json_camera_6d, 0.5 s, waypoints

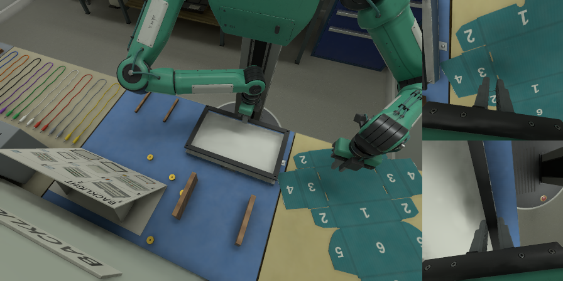R 143 -91 868, 3 49 87, 38 -81 45, 17. L 410 84 684, 2 49 87, 93 31 -20, 12. Base. Camera 1549, -3 -49 -87
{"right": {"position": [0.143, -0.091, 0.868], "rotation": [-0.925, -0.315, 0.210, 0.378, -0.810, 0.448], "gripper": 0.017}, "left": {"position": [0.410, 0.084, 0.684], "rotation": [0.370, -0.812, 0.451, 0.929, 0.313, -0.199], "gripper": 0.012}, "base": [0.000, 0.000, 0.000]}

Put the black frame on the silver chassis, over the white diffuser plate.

{"right": {"position": [0.143, -0.085, 0.878], "rotation": [-0.925, -0.316, 0.210, 0.378, -0.808, 0.452], "gripper": 0.000}, "left": {"position": [0.410, 0.084, 0.684], "rotation": [0.370, -0.812, 0.452, 0.929, 0.313, -0.199], "gripper": 0.012}, "base": [0.000, 0.000, 0.000]}
